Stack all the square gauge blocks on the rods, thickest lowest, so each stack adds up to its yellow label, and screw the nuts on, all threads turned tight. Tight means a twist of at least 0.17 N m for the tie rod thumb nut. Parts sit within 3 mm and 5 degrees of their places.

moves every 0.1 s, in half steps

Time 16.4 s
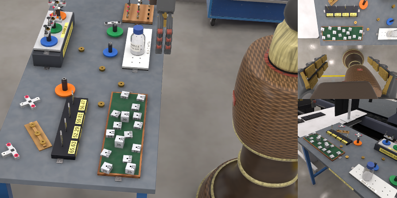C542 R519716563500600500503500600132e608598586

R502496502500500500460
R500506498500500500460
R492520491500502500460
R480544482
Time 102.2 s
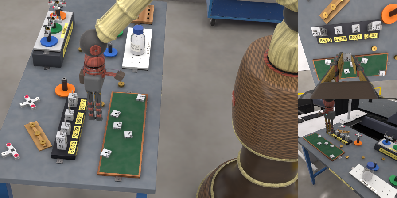C542 R464782551500600499511501599027e545646571

R396474482498494502500
R405478483500494502500
R421486485500494502500
R439492490
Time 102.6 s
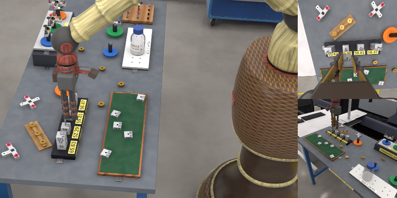C542 R446779548501600499507500600027e537658569

R462500494498498502500
R479504498
R494504499
hold
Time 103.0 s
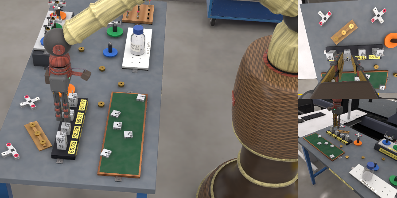C542 R441780547500600499507501600027e534663569

hold
hold
hold
R502498502
R502500502
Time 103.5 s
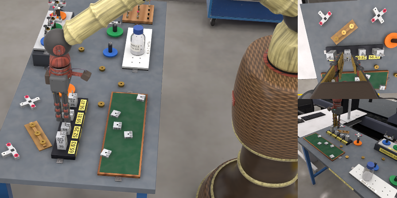C542 R441780547500600499507501600027e534663569

R502506502
R502510502
R502508502
R502500502500500502500
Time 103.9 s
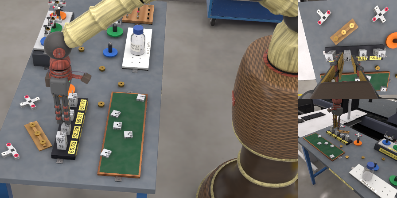C542 R441783547500600499507501600027e533665569

hold
hold
hold
R502508502
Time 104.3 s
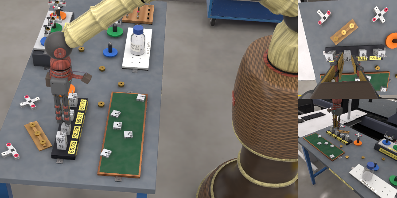C542 R441782547499600499507501600027e533664569

R502520502
R503528504
R502526502500500500510
R502518502
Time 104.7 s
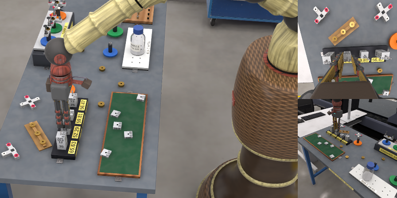C542 R441789547500600499507501600027e532668568

R502508502
hold
hold
hold
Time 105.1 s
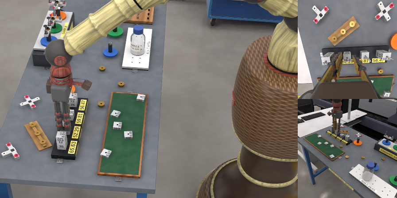C542 R441789547500600499507501600037e532669568

hold
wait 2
R509482502
R521470502500498500500
R553468501500496500500
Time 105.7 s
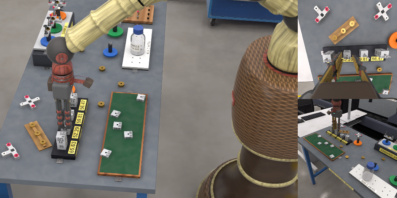C542 R444786547499600499506501600037e533666568

R588482502500494500500
R611494502500492500500
R616502501500490500500
R616510501500490498500
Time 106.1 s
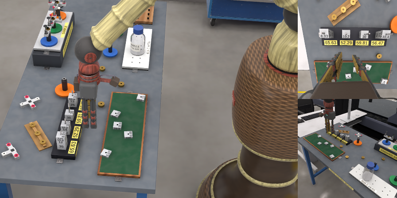C542 R465786547499600499500501600037e543651568

R615514501500490498500
R609514502500492498500
R602514501500492498500
R584514501500492498500
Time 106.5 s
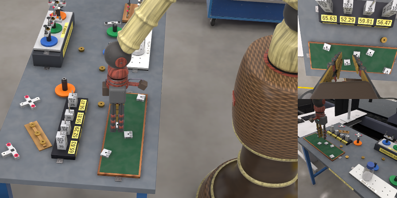C542 R487790547499600499494501600037e552642567

R566518501500494498500
R541516502
R523514501
R511506502
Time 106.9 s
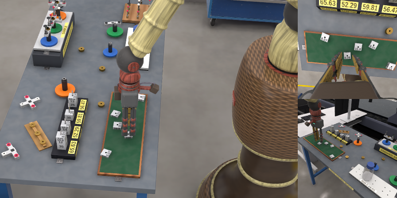C542 R494794547500600499492501600037e554641567

hold
hold
hold
hold
R500506502500498500500
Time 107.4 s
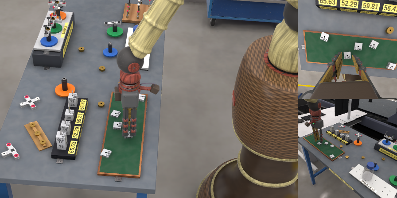C542 R494794547500600499492501600037e554641567

R500516502
R500522502
R500520502500500500481
R502514502
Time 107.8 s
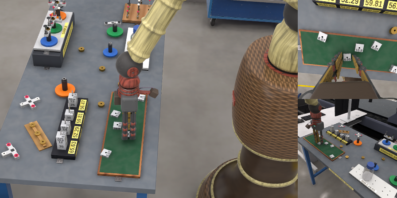C542 R494799547500600499492501600037e552644566

R502506502
hold
hold
hold
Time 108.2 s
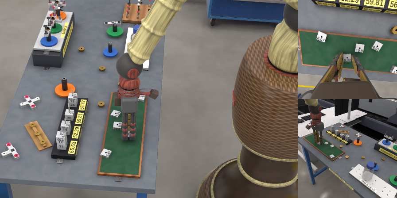C542 R494799547500600499492501600027e551645566

hold
hold
hold
hold
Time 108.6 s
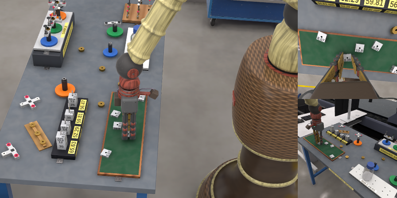C542 R494799547500600499492501600027e551645566

R498480500
R490462502
R460444502500502500500
R427442503500506500500
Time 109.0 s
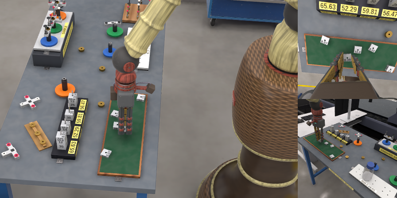C542 R489792547500600499492501600027e553642567

R400446502500508500500
R388454503500510500500
R386460501500510502500
R388462501500510502500
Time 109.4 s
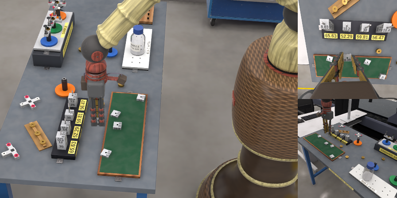C542 R466783547501600500499500600027e546647568

R392464502500510502500
R398468502498510502500
R414480501499508504500
R433490502
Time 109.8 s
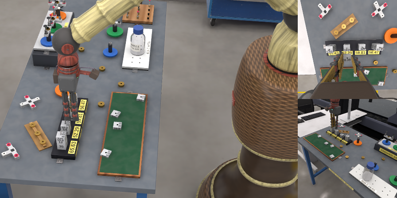C542 R446779547500600499505501600027e537657569

R458500503500504502500
R476504503
R492504502
hold
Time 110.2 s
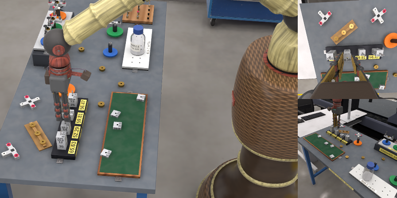C542 R441780547500600499507501600027e534664569

hold
hold
hold
R500498502
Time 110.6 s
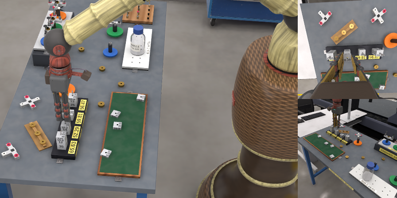C542 R441780547500600499507501600027e534663569

R502498502
R502502502
R502504502
R502508502
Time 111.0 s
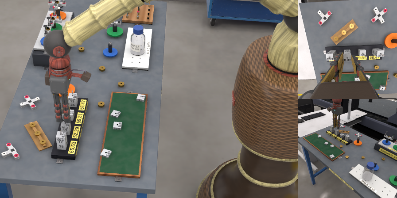C542 R441781547500600499507501600027e533664569

R502506502
R502508502
R502506502
R502508502
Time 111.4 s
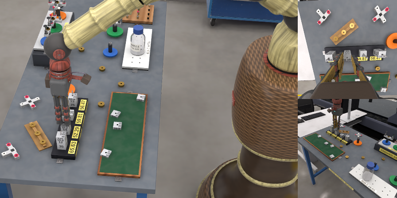C542 R441784547500600499507501600027e533666569

R502506502
R503508504
R503506504
R503508504500500500510
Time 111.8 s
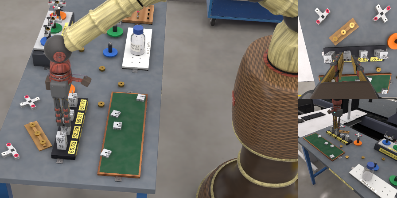C542 R441786547500600499507501600027e532667569

R502508502
R502510502
hold
hold
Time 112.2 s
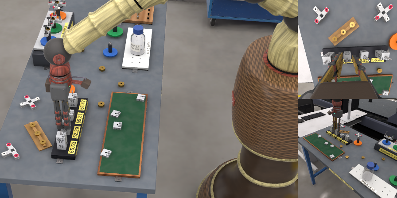C542 R441788547500600500507500600037e532669568

hold
hold
hold
hold
R502482502
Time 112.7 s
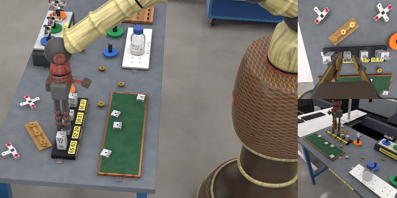C542 R441787547500600499507501600037e532668568

R507466505
R529452521
R555454540500502500500
R573466557498504500500
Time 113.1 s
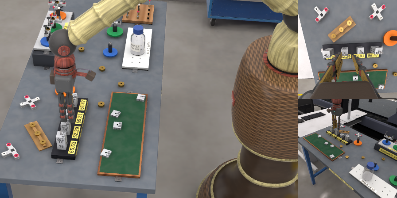C542 R446781551499600500507501600037e536659571

R585484564500506500500
R590504569500506498500
R587510568500506498500
R587514568500508498500
